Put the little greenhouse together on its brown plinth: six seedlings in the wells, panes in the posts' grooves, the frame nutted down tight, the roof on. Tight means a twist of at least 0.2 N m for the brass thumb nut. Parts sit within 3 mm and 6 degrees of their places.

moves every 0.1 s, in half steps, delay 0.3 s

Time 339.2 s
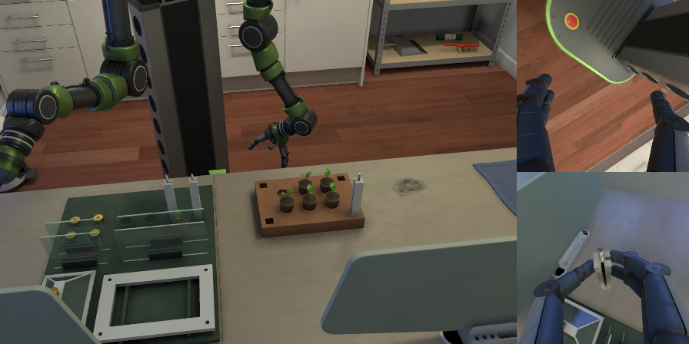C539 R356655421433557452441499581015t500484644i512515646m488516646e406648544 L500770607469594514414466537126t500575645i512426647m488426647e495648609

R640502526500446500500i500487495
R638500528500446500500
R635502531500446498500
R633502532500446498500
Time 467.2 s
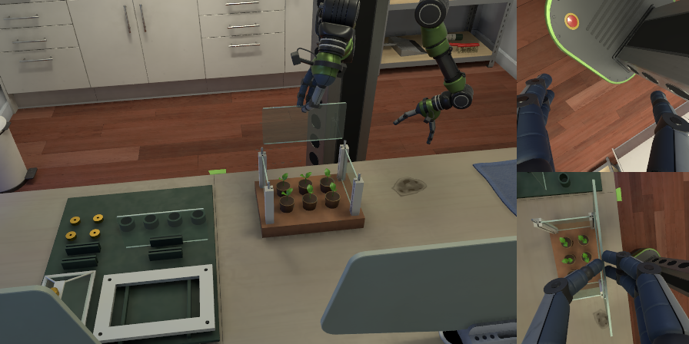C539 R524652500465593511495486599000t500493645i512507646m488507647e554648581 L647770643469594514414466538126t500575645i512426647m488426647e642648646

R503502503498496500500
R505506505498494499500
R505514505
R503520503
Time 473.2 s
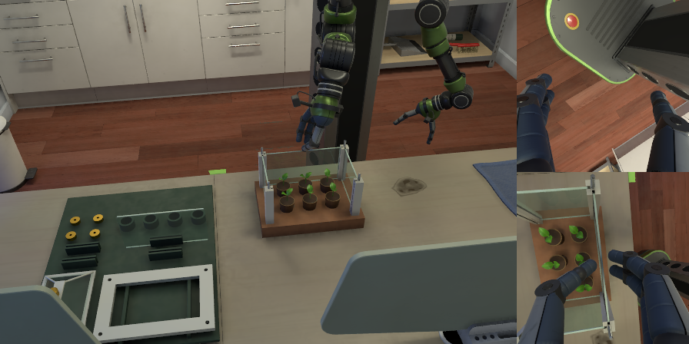C539 R524677500464593508492488599015t500483645i512516647m488516647e556647595 L647770643469594514414466538126t500575645i512426647m488426647e642648646

hold
hold
hold
hold
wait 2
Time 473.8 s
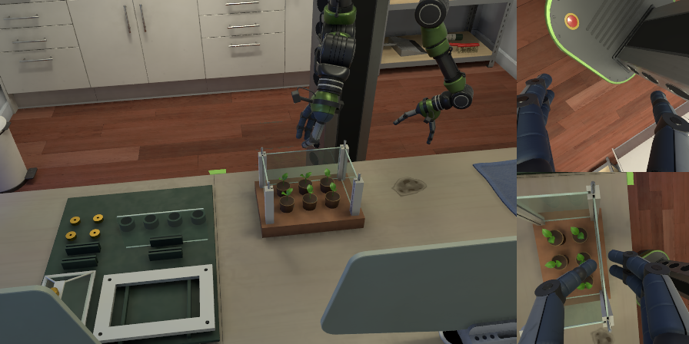C539 R524676500464593508492488599015t500483645i512516647m488516647e556648595 L647770643469594514414466538126t500575645i512426647m488426647e642648646

R498500500 B504498500
B516493500
B529487500
B538484499
B538484499
B529487500
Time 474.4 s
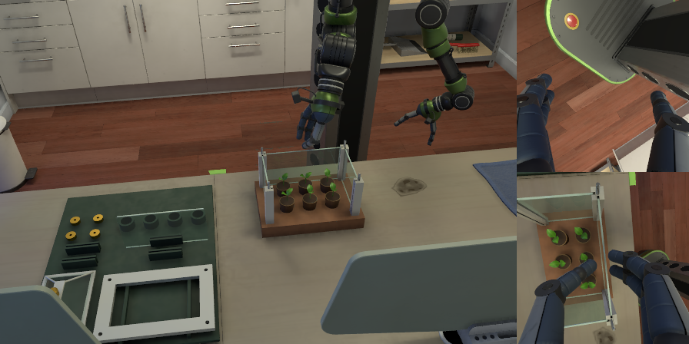C539 R525675495464593507492489599015t500483645i512516647m488516647e557648588 L648770637469594513414466538126t500575645i512426647m488426647e643648639

B514493500
R498492517
hold
hold
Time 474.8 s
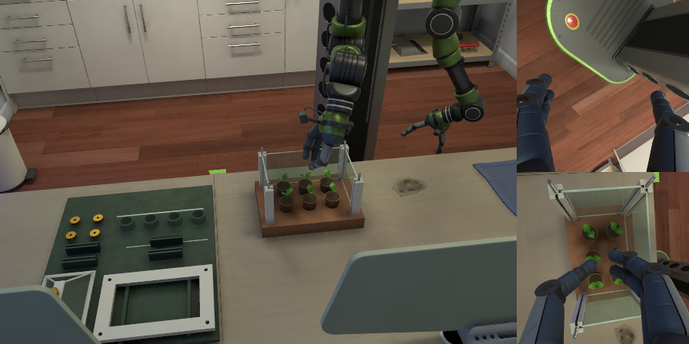C539 R527677478464593509492487599015t500483645i512516647m488516647e559648574 L650770621469594515414465538126t500575645i512426647m488426647e645648625

hold
hold
hold
hold
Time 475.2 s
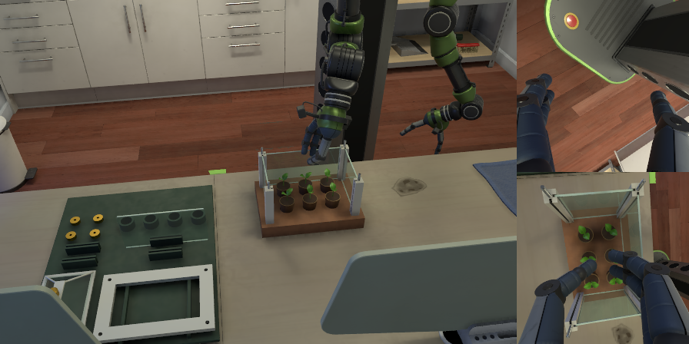C539 R527676482464593508492489599015t500483645i512516647m488516647e558648575 L650770624469594513414466538126t500575645i512426647m488426647e645648626

hold
hold
hold
hold
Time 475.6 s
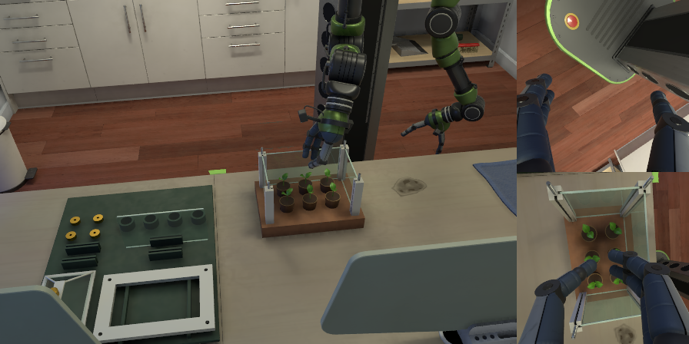C539 R527676480464593508492488599015t500483645i512516647m488516647e558648575 L650770623469594514414466538126t500575645i512426647m488426647e645648626

hold
R489482497
R474468494
R443468485
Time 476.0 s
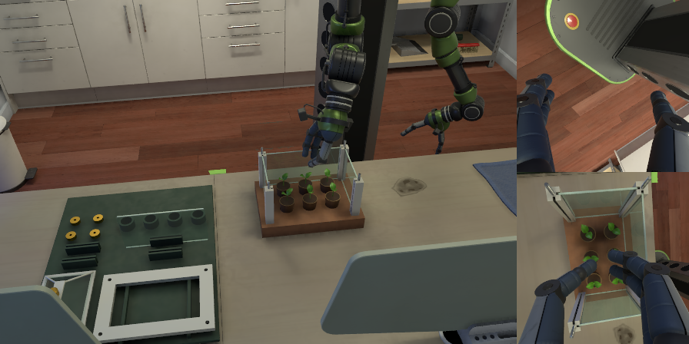C539 R527676480464593508492488599015t500483645i512516647m488516647e558648575 L650770623469594514414466538126t500575645i512426647m488426647e645648626

R416480475
R391496467
R377506462
R371512460500502502500
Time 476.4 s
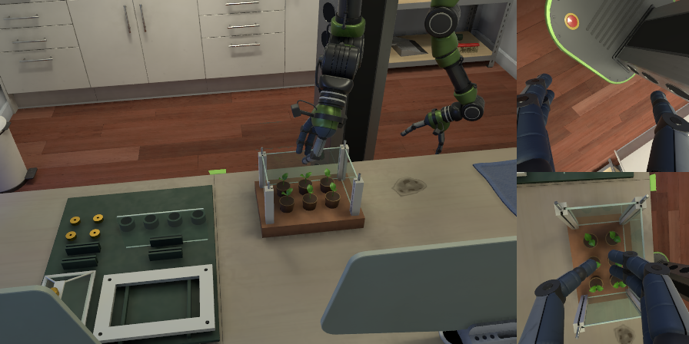C539 R519672478464593508492488599015t500483645i512516647m488516647e558648569 L650770623469594514414466538126t500575645i512426647m488426647e645648626

R369514460
R369514462
R369512462500500502500
R371512462
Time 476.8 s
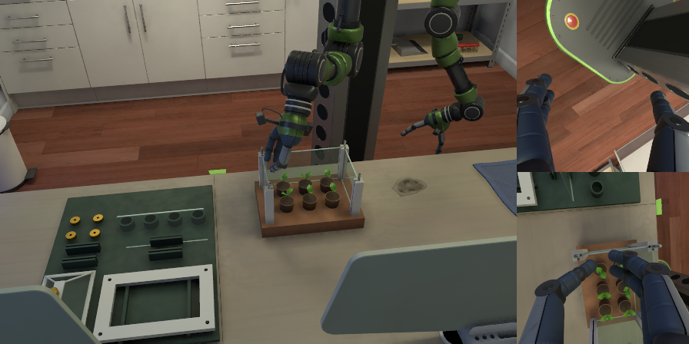C539 R498674471464593509493487599015t500483645i512516647m488516647e553648556 L650770623469594514414466538126t500575645i512426647m488426647e645648626

R371512460500500502500
R371514460
R371514462
R371512462
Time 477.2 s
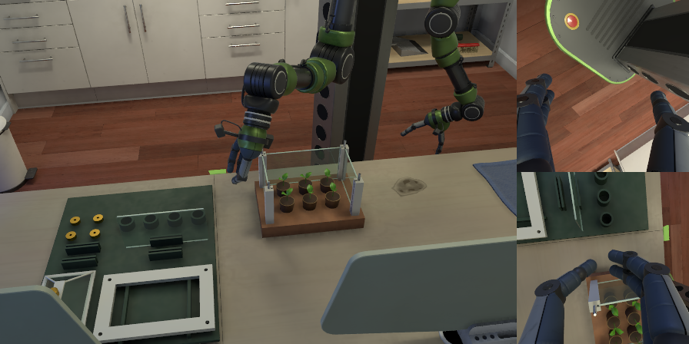C539 R475676464464593510493487599015t500483645i512516647m488516647e542644544 L650770623469594514414466538126t500575645i512426647m488426647e645648626

R372514464500502502500
R380518464
R393526467
R420534476
